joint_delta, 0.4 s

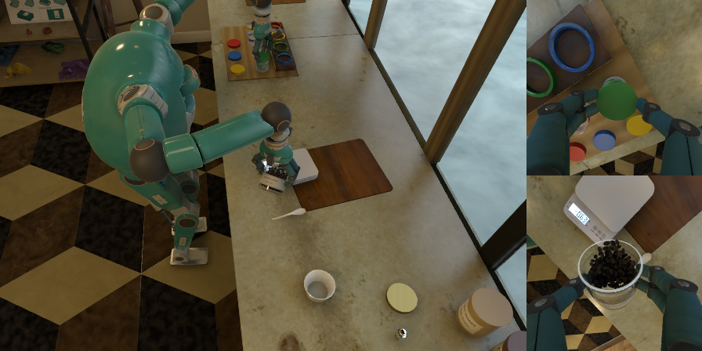R joints 134 104 -112 105 -69 89 -126, 401 -430 130, 4 5 -100, 86 -51 1, 62, tips 0 -43 145, 12 37 146, -12 36 146. L joints 103 77 -77 114 -77 89 -64, 431 238 77, 2 2 -100, -54 -84 -3, 50, tips 0 38 145, 12 -29 146, -12 -28 146. Torso joints 465. Base. Camera 283 -1107 983, 7 62 -78, 99 -10 1

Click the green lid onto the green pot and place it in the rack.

R500500500499500501500485t500539488i500468491m500468491 L519482488543444523562484t500455481i500534487m500534487 B500500500
